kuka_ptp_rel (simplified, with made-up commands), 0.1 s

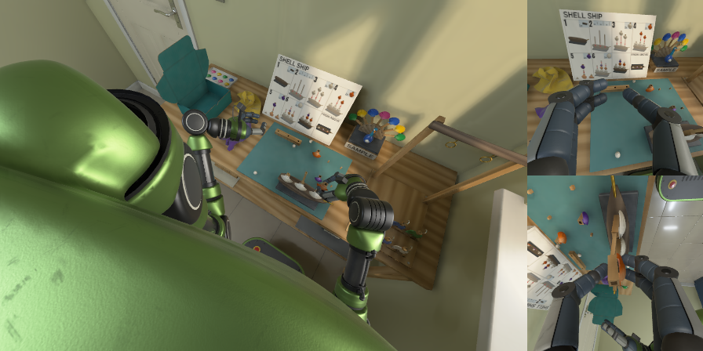R joints -24 -11 137 2 -69 -146, 425 -2 980, 15 50 -85, -99 2 -17, 16, tips 0 -16 145, 12 17 147, -12 17 147. L joints 42 -6 134 77 -107 53, 482 316 1064, 88 -15 -46, -17 -99 0, 21, tips 0 20 145, 12 -19 147, -12 -18 147. Torso joints 621. Base. Camera 85 35 1605, 37 24 -90, 55 -84 0

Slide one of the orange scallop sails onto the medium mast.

R: PTP_REL {A1 -0.32, A2 1.20, A3 -0.56, A4 -0.49, A5 -2.14, A6 -0.02}
R: GRIP(0.9)
L: PTP_REL {A1 -0.02, A2 0.03, A3 -0.06, A4 -0.02, A5 0.02, A6 -0.01}
